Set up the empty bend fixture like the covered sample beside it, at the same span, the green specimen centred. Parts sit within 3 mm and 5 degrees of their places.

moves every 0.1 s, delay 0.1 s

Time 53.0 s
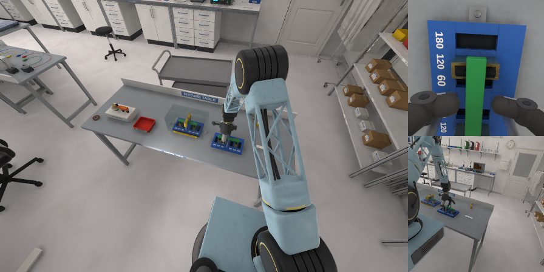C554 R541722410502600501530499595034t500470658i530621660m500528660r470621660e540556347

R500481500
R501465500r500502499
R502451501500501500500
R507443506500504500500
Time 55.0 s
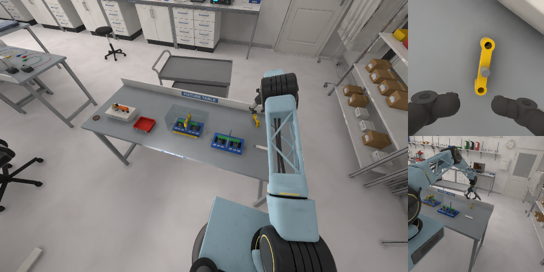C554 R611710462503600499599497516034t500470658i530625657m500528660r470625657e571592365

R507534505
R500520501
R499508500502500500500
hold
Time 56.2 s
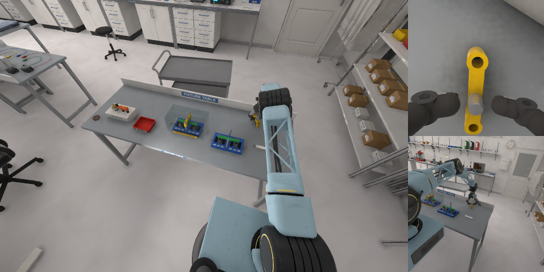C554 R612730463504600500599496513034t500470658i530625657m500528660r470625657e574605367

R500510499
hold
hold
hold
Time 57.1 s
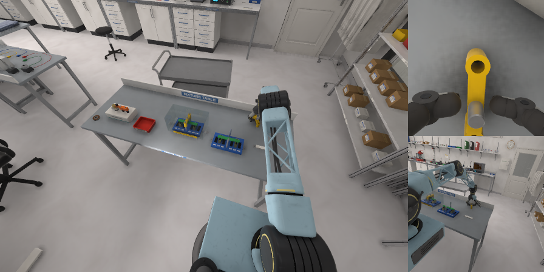C554 R612732463504600500599496512028t500473658i530625657m500524660r470625657e574607368

Rt500503500m500495500
Rt500503500m500495500
Rt500503500m500495500
Rt500504500m500495500
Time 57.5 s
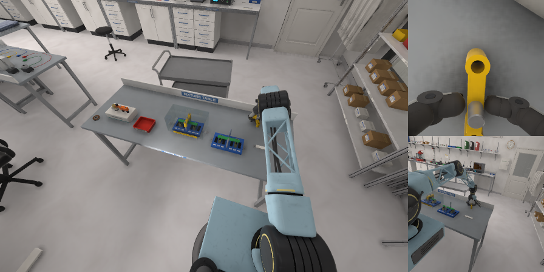C554 R612732463504600500599496512019t500476658i530625657m500518660r470625657e574607368

Rt500504500m500500499
Rt500500499m500499499
Rt500504497i500498502m500491496r500497502
Rt500508495i500494505m500483491r500494505
Rt500512493i500492507m500479488r500493506
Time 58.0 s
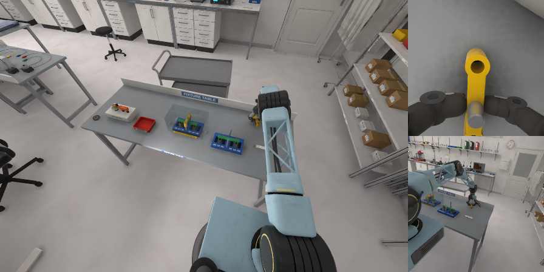C554 R612732463504600500599496512013t500479658i530624658m500515660r470622659e574607368

Ri500492506m500481489r500492506
R500494500t500513494i500492506m500480489r500492506
R500484500i500492506r500492506
R498470499i500492505r500492505e492478497
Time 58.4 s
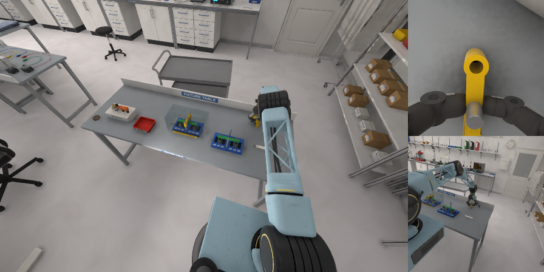C554 R612732462504600500599496512012t500479658i530613666m500514660r470613666e574606367

R493457494500501500500i500492505m500480488r500492505
R483452486500503500500r500492505
R472455477500505500500i500494504r500492505
R463464469499507500500
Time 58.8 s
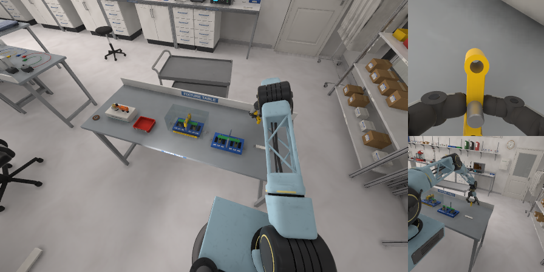C554 R609718460504600501599496511012t500480658i530606671m500514660r470605671e569593365

R457472464499508499500
R454477462499509499500i500499500
R454478461499509499500i500501499
R455478461499508500500
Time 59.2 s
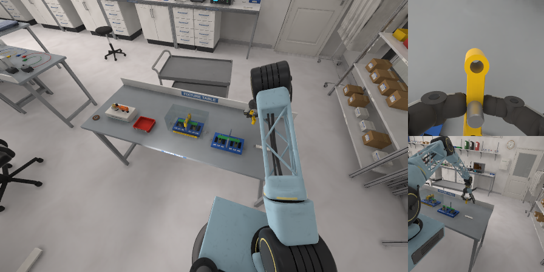C554 R591705444504600501600496498012t500480658i530601674m500514660r470599675e550567355

R455479462499508500500i500498501
R455479462499508500500
R454478462499509499500
R455478461499509499500
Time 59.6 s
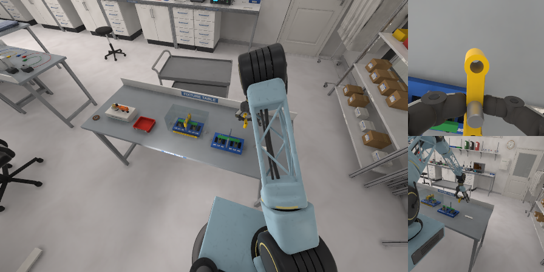C554 R573697429505600500599495486012t500480658i530600675m500514660r470599675e537552344

R455478462499509500500
R457484463498508500500
R459493466498507500500
R468505473499506499500
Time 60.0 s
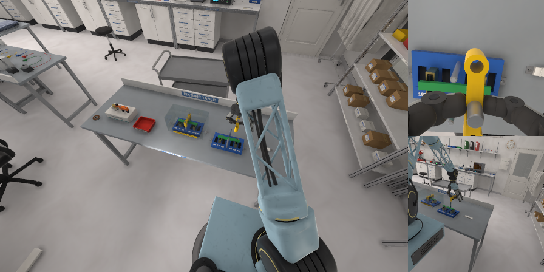C554 R555690413505600499596495474012t500480658i530599675m500514660r470599675e525542332

R482516485
R495521494499501500500
R500519500
R501510500
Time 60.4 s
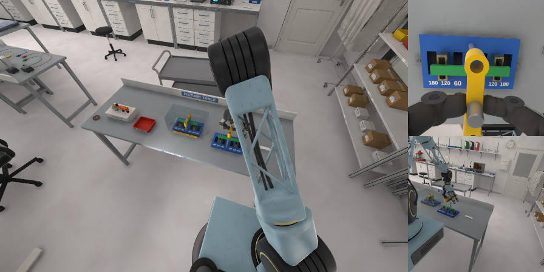C554 R548696408506600498595494470011t500480658i530599675m500514660r470599675e521544332

hold
hold
hold
hold
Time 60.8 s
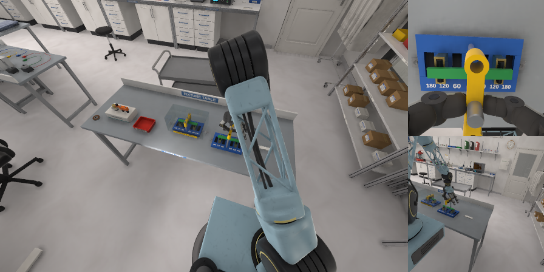C554 R548699408506600498595494470011t500480658i530599675m500514660r470599675e522545333

R499499500
R498501500501500500500
R498503499
R499503499501500501500
R500503499
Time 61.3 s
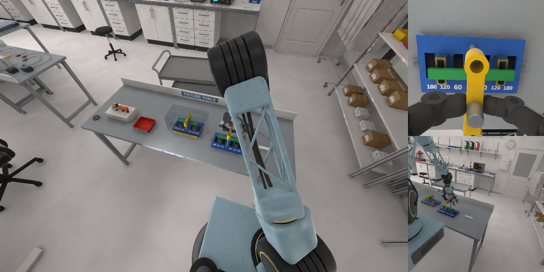C554 R548700408506600499595494470012t500480658i530599675m500514660r470599675e521546333

R500503500
R500504499
R500505500
R500505500
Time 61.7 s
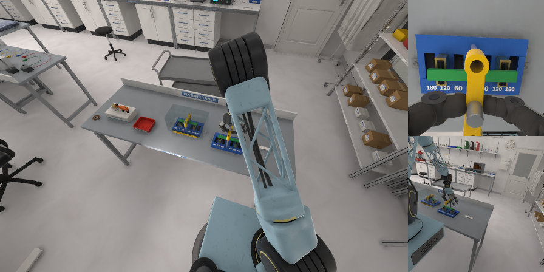C554 R547702407505600499595495470012t500480658i530599675m500515660r470599675e522547335

R500504500
R500504500
R500505500
R500505500
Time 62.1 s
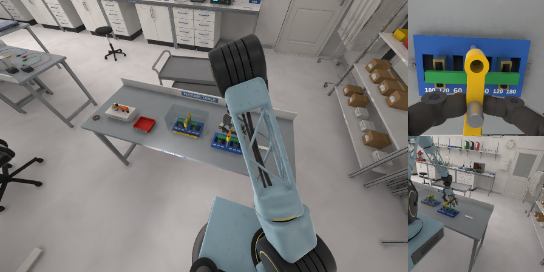C554 R547705408505600499595495470012t500480658i530599675m500515660r470599675e522548336

R500504500
R500504500
R500504500
R500504500
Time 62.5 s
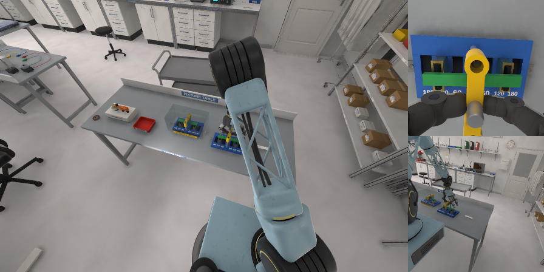C554 R547707408505600499595495470012t500480658i530599675m500515660r470599675e522550337

R500504500e495505502
R500505500e495505502
R499505500e497505503
R500504500e500503503
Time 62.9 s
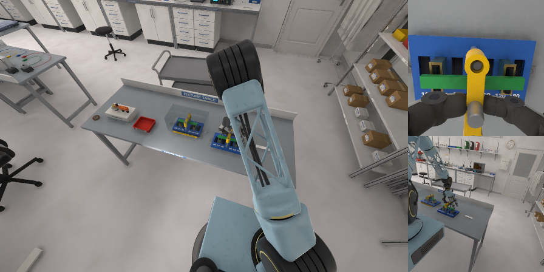C554 R548710407505600499595495470011t500480658i530599675m500515660r470599675e521552338

R500504500i500499500m500479487e500503503
R500504500e500504503
R500504500i500498500e500504502
R500504500i500497501e500504502
